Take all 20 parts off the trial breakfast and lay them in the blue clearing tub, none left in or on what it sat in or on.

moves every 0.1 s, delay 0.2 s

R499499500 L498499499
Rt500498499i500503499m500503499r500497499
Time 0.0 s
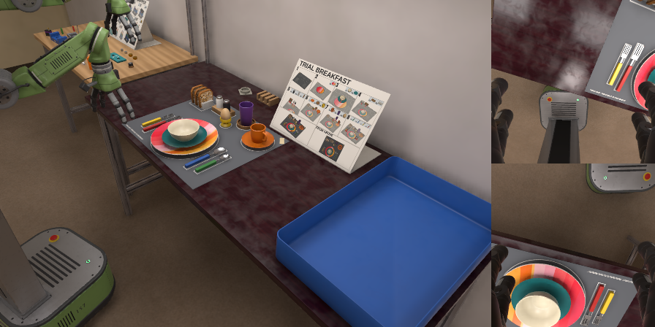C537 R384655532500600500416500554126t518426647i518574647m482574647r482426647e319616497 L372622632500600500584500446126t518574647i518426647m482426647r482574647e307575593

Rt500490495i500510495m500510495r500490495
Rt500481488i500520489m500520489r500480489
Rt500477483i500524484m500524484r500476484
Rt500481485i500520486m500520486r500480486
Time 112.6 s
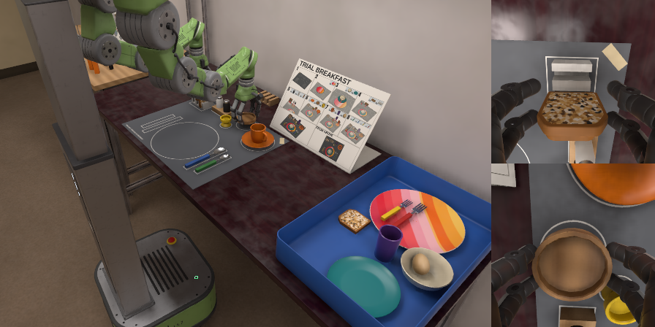C537 R498693595500600500429500429068t518457647i518541647m482542646r482456646e463627525 L444681645500600501577499564066t518542646i518459647m482456646r482544647e400625581

R508452492 L515459487499501501500m500507500r500494500
R521462483 L528475478499502501500
R532476474 L537488471500503500500m500507500r500493500
R539489469 L540495468500503500500m500507500r500492500
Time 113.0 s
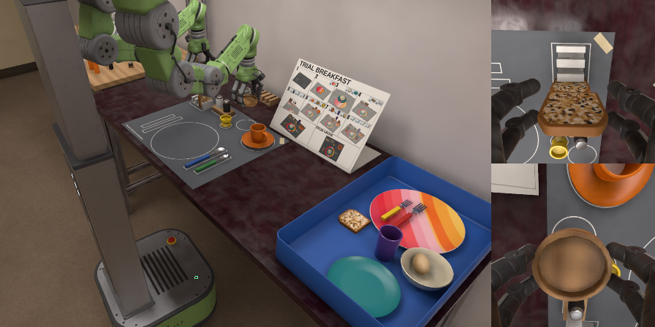C537 R500672593501600501429501429068t518457647i518541647m482542646r482456646e464622525 L448663641500600500577500563067t518542646i518459646m482456647r482544647e401617582

R540497467 L540498468500502500500m500508500
R538499469 L540499468499502500500r500491500
R530499475 L539499469499503499500m500509500
R521499482 L538499469r500491500
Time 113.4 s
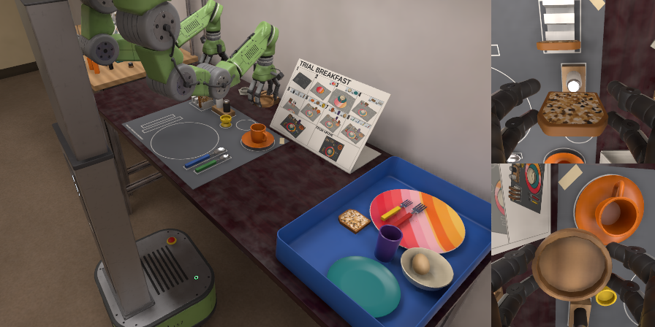C537 R517668580500600500429500429068t518457647i518541647m482542646r482456646e470621520 L466661628499600501580500561067t518542646i518459646m482456647r482544647e408616580

R511499489 L539499469500502499500r500490499
R504499495 L539499469500503499500m500510499
L537499470500503499500
L535499472500502499500m500511499r500489499
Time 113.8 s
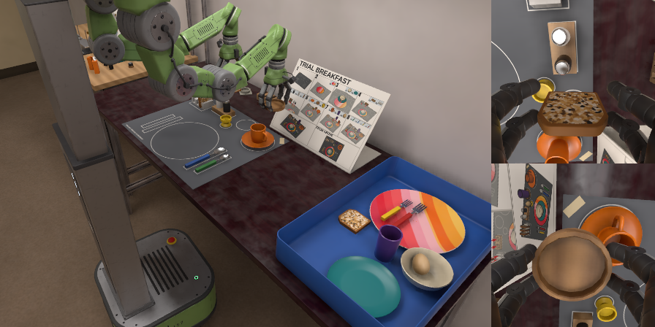C537 R525668573500600500429500429068t518457647i518541647m482542646r482456646e475621517 L484661614499600500582500557067t518542646i518459646m482456647r482544647e417616578

L529499476
L520499483500501499500m500511499
L511499491m500512499r500488499
L503499496
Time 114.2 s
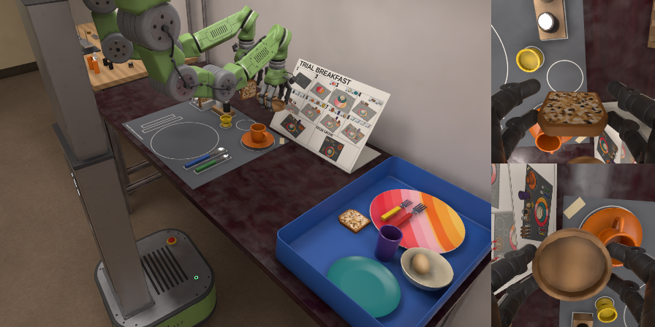C537 R526668573500600500429500429068t518457647i518541647m482542646r482456646e475621517 L499661603499600500583501555067t518542646i518459646m482456647r482544647e427614576

hold
Lm500513499r500487499
hold
Lm500514498r500486499
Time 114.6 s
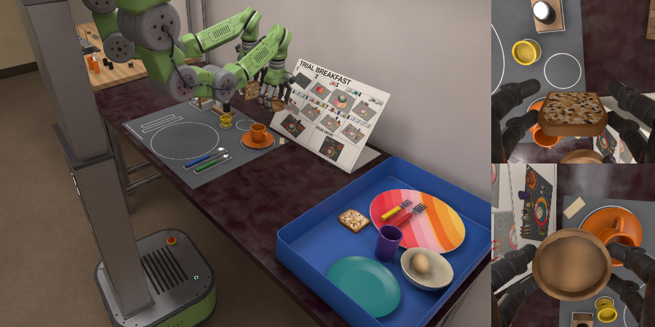C537 R525668573500600500429500429068t518457647i518541647m482542646r482456646e475621517 L501661602500600500584500555067t518542646i518459646m482457647r482544647e429614575

hold
R498499501 L498499500
L498499501m500514498
Lr500485498
Lm500515498
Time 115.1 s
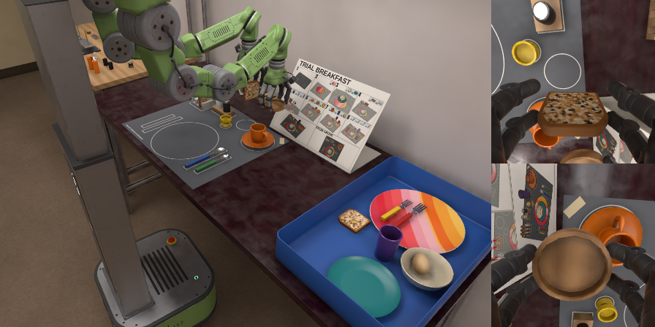C537 R525668573500600500429500429068t518457647i518541647m482542646r482456646e475621517 L500661602500600500584500555067t518542646i518459646m482457646r482544647e429614576

Lr500484498
hold
Lr500484498 B499496498
Lm500516498r500483498 B498490495
L500499497 B497482491
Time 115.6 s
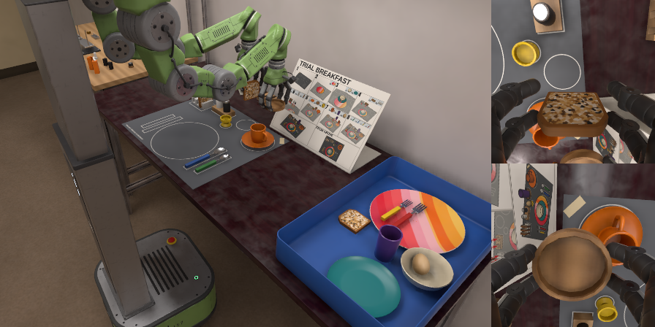C537 R525668573500600500429500429068t518457647i518541647m482542646r482456646e475621517 L500661602500600500584500555067t518542646i518459646m482457646r482543646e429614576

Lm500517498 B496475487
Lr500482498 B495467484
Lm500517499 B494461481
Lm500518499 B493456478
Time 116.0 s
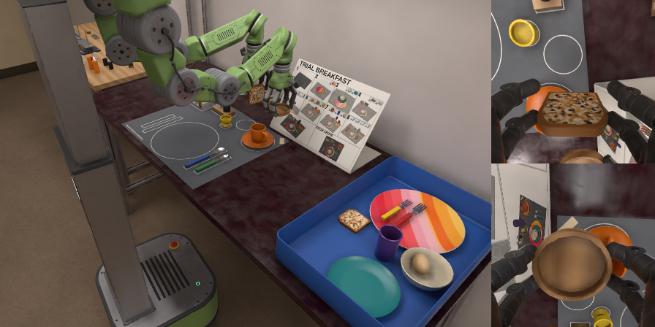C537 R531668562500600500427500432068t518457647i518541647m482542646r482456646e478621508 L507661591500600500585500552067t518542646i518459646m482457646r482543646e434614568

B492451475
Lr500481498 B490446473
Lm500519498 B489443471
B489440470
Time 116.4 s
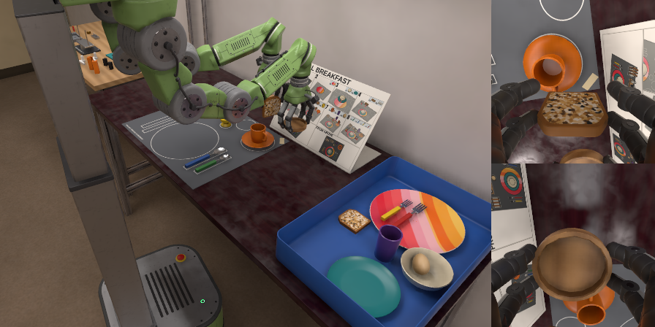C537 R543668533500600500422500437068t518457647i518541647m482542646r482456646e486621485 L521661564500600500589500546067t518542646i518459646m482457647r482543646e446614548

B489438468
Lm500520498r500480498 B489436468
Lm500520497 B489436468
B489436468
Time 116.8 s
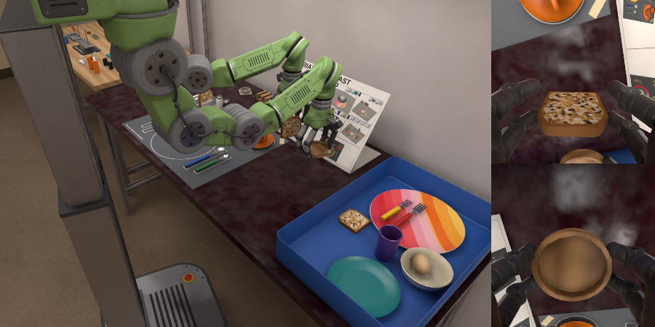C537 R555668493500600500417500445068t518457647i518541647m482542646r482456646e494621452 L537661526500600500593500537067t518542646i518459646m482457647r482543646e460614518

B489438468
Lm500521497r500479497 B489441470
B489444471
B490447473
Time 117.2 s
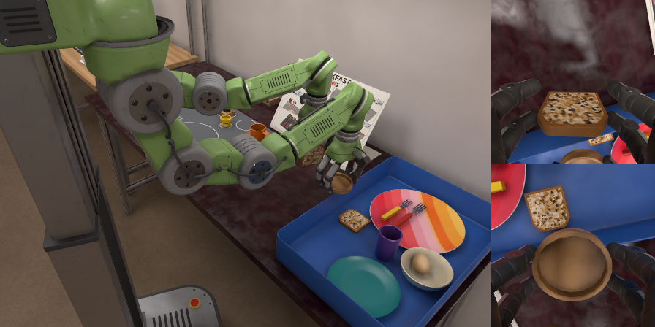C537 R565668451500600500412500453068t518457647i518541647m482542646r482456646e499621416 L549661485500600501596500528067t518542646i518459646m482457647r482543647e472614485

Lr500478497 B492451476
Lm500522497 B493456478
B494463481
Lr500477497 B495469484
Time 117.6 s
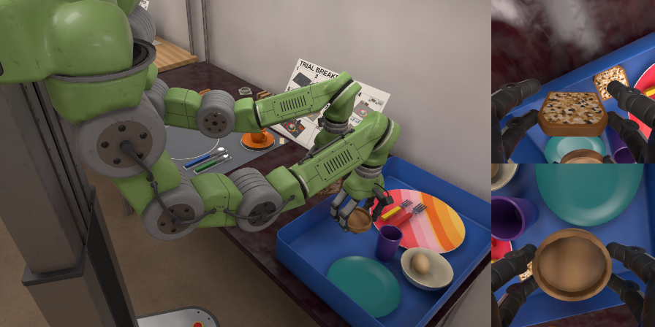C537 R568668416500600500408500460068t518457647i518541647m482542646r482456646e500621386 L556661452500600501598500520067t518542646i518459646m482457647r482543647e479614457

Lm500522496 B496476488
B497483492
Lm500523496 B499491495
Lr500476496
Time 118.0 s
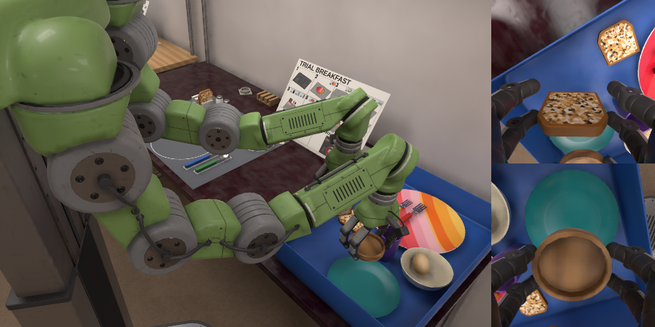C537 R570668397500600500407500464068t518457647i518541647m482542646r482456646e500621368 L559661433500600501599500516067t518542646i518459646m482457647r482543647e483614440

hold
L499500502m500523496
hold
Lr500475496
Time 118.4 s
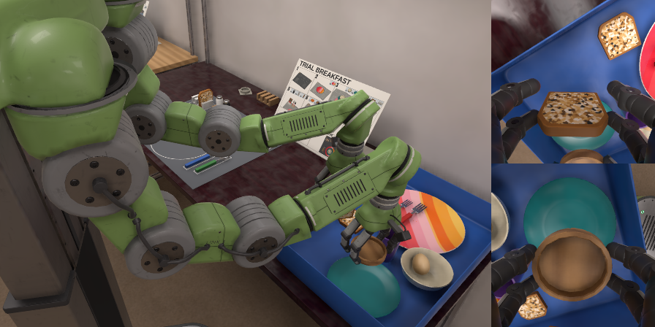C537 R570668395500600500406500465068t518457647i518541647m482542646r482456646e500621365 L559661432500600500599500515067t518542646i518459646m482457646r482543647e483614437

Lm500524496
hold
Lr500474496
hold
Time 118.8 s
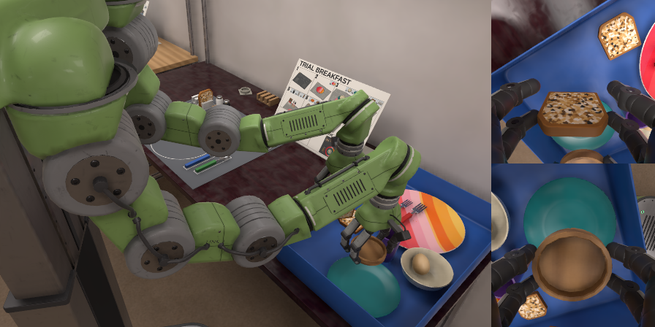C537 R570668395500600500406500465068t518457647i518541647m482542646r482456646e500621364 L559661431500600500599500515067t518542646i518459646m482457646r482543647e483614437

Lm500525496
hold
Lr500473495
R499503498 L499499499500499500500
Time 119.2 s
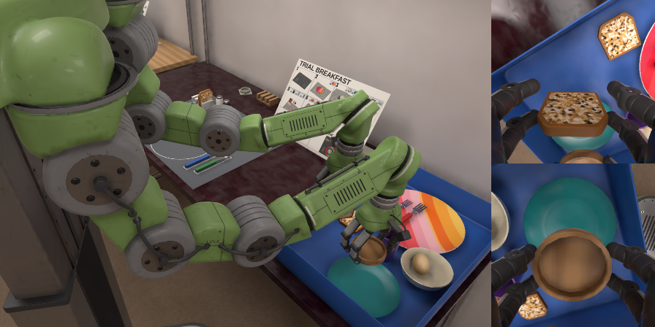C537 R570668395500600500406500465068t518457647i518541647m482542646r482456646e500621364 L559661431500600500599500515067t518542646i518459646m482457647r482543647e483614437

R502512497 L501499499500496500500
R504524496 L503499500500491500500
R503538497 L505499500500487500500m500526495
R502546497 L506499500500484500500r500472495
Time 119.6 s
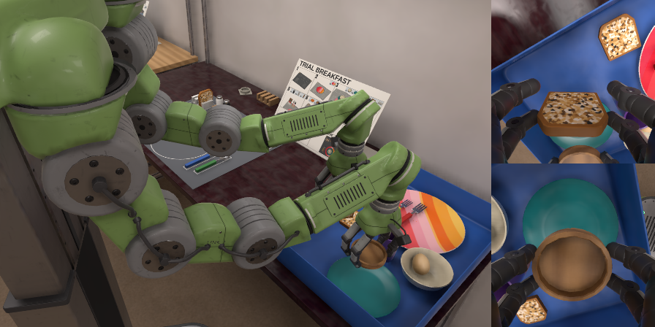C537 R571672394500600500406500465068t518457647i518541647m482542646r482456646e500622364 L559661431500600500598500520067t518542646i518459646m482457647r482543647e484614437

R500549498 L506499500500483500500
R499543499 L506499500500482499500
R498532500 L507499500500482499500m500527495
R498519499 L506507500500484500500
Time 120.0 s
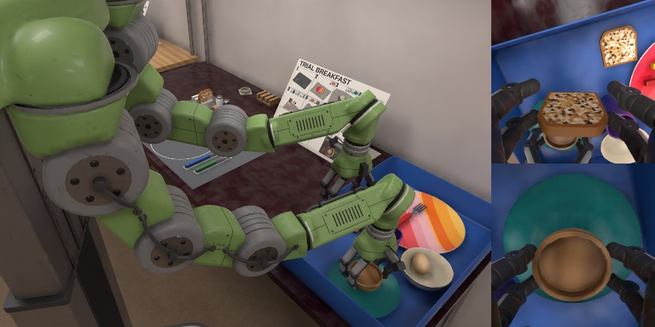C537 R572692394499600500406499465068t518457647i518541647m482542646r482456646e501626364 L563661431500600500590500543067t518542646i518459646m482457646r482543647e487614437

R499508499 L504524500500487500500r500471494
L502540500499491499500
L500547500
R498500500 L499547500m500528495
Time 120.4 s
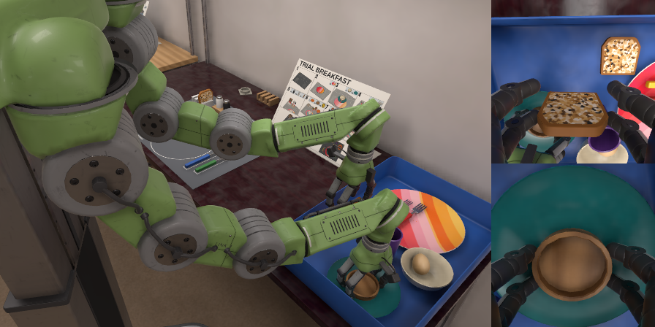C537 R572700393500600500406500465068t518457647i518541647m482542646r482456646e501628364 L566669431499600500578500562067t518542646i518459646m482457646r482543646e489616437

L499537500r500471494
L497526501r500470494
L494515505
L490508510
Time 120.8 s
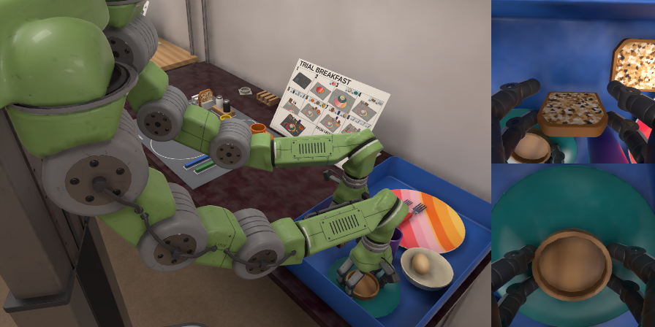C537 R572700393500600500406500465068t518457647i518541646m482542646r482456646e500628364 L566687431499600500577501564067t518542646i518459646m482457646r482543646e489623437

L488505513m500529494
L487506514
L487511514r500470494
L489514512
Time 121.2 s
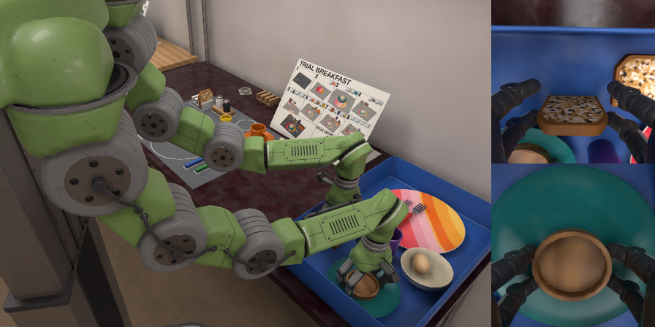C537 R571700393500600500406500465068t518457647i518541646m482542646r482456646e500628364 L562690436501600499577500564067t518542646i518459646m482457646r482542646e485627439

L491516510501500501500m500529494r500469494
L493516507m500530494
L495516504
L497513502
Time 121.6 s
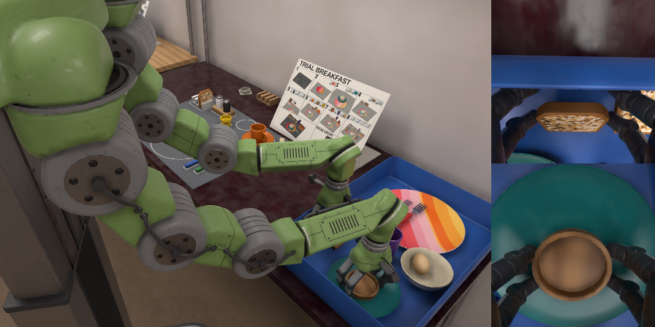C537 R571700394500600500406500465068t518457647i518541646m482542646r482456646e500628364 L558697441500600500577500564067t518542646i518459646m482457646r482542646e481630441

L498506501
hold
hold
Lm500531494r500469494
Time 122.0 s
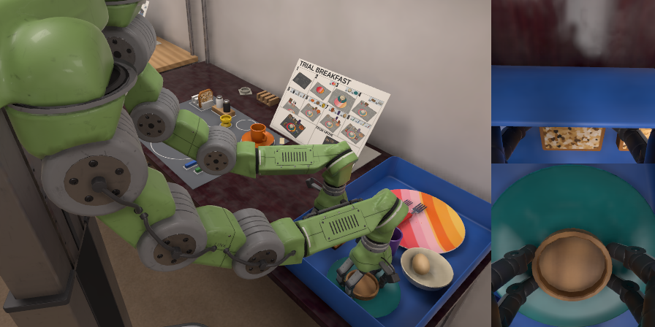C537 R571700394500600500406500465068t518457647i518541646m482542646r482456646e500628364 L557701442500600500577500564067t518542646i518459646m482458646r482542646e480631441

hold
Lr500469494
hold
Lr500469494
hold
Li500499501m500531494
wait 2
Lm500531494
hold
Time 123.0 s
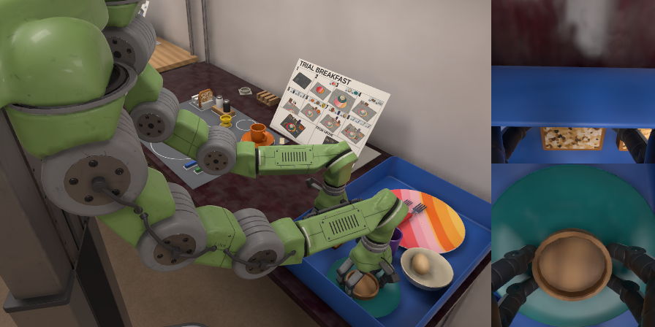C537 R571700394500600500406500465068t518457647i518541646m482542646r482456646e500628364 L557701442500600500577500564067t518542646i518459647m482458646r482541646e480631441

Li500499500
hold
Lr500470494
hold
L499499500
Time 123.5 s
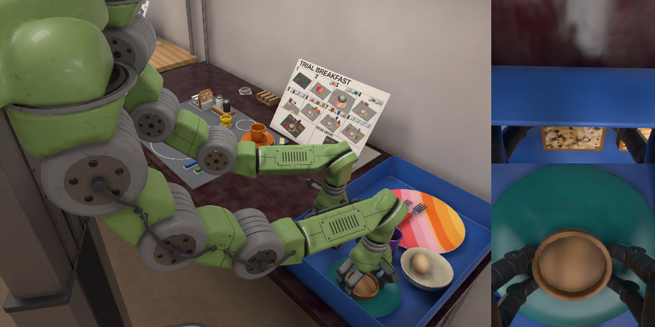C537 R571700394500600500406500465068t518457647i518541646m482542646r482456646e500628364 L557701442500600500577500564067t518542646i518459647m482459646r482541646e480631441

Li500498500
hold
Li500499500r500471494
hold
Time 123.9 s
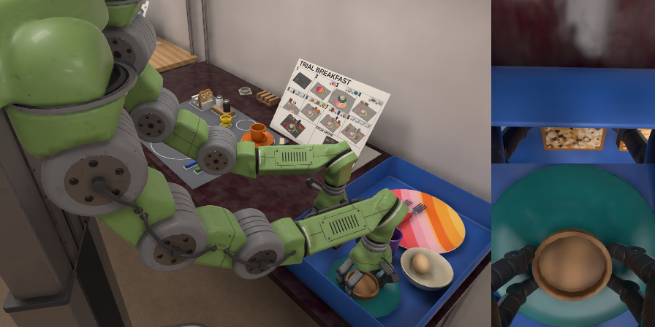C537 R571700394500600500406500465068t518457647i518541646m482542646r482456646e500628364 L557701442500600500577500564067t518542646i518458647m482459647r482541646e480631441

Li500501500
Lm500529494
hold
Rt500505500i501488499m501488499r501515499 Lt500503500i500498500m500527495r500474495
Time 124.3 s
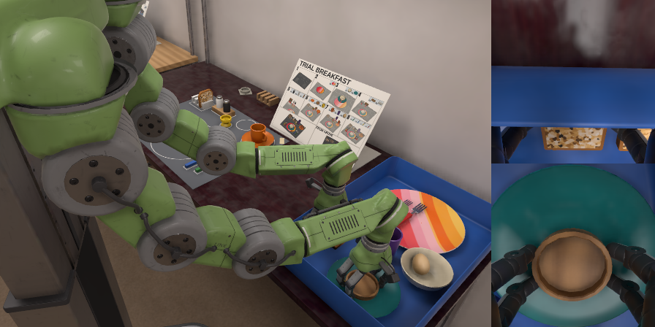C537 R571700394500600500406500465068t518457647i518541646m482542646r482456646e500628364 L557701442500600500577500564068t518542646i518458647m482459647r482541646e480631441

Rt500502500i500496500m500496500r500505500 Lt500508500i500492500m500520497r500481498
Rt500499500i500501500m500501500r500499500 Lt500508500m500519498r500482498
Rt500499500r500499500 Lm500517498r500484499
Rt500498500i500502500m500502500r500499500 Lm500515499r500485499
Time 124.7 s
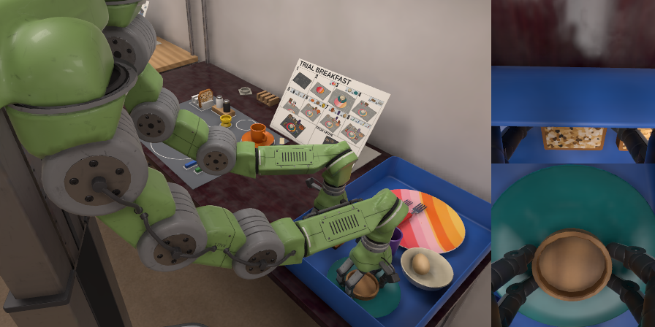C537 R571700394500600500406500465069t519456647i518541647m482542647r482456646e500628364 L557701442500600500577500564072t518545646i518456647m482459647r482541647e480631441

Rt500498500i500502500m500502500r500498500 Lm500514499r500487499
Rt500494500i500508500m500507500r500495500 Lm500512499r500488499
Rt500495500i500509500m500508500r500494500 Lm500511499r500489499
Rt500497500i500509500m500508500r500494500 Lm500509499r500491499
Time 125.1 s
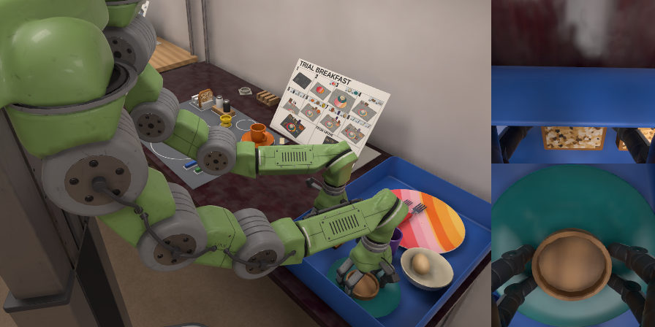C537 R571700394500600500406500465073t519454647i518543646m482544646r482453646e500628364 L557701442500600500577500564083t518550646i518451647m482458647r482542647e480631441

Ri500507500m500506500 Lm500508500r500492500
Rr500497500 Lm500506500r500493500
Rm500502500 Lm500505500r500494500
Ri500501500r500499500 Lm500504500r500495500
